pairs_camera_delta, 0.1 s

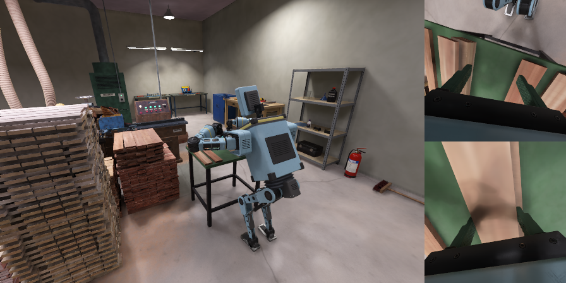R 191 -8 1987, 2 94 35, -87 19 -45, 76. L 117 34 1664, 36 78 51, -80 54 -26, 90. Base. Camera 786, -1 -93 -36

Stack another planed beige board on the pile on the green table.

R: position x=-14 y=+10 z=-6 rotation rx=+0.0 ry=+0.0 rz=+0.0 grip=-10 | L: position x=+0 y=+0 z=+0
